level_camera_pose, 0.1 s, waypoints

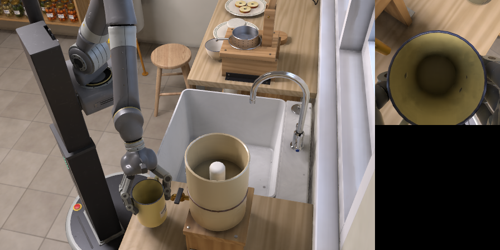R -183 1050 749, 15 87 -47, -95 0 -31, 91, tips 0 -59 176, 30 49 178, 0 55 178, -30 49 178. Camera 1520, -4 70 72, 100 6 0
R454762437515587453405500469091t500500500i500500500m500500500r500500500

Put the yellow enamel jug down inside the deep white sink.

R454762438515587454405500469077t500520499i500489499m500485499r500488499
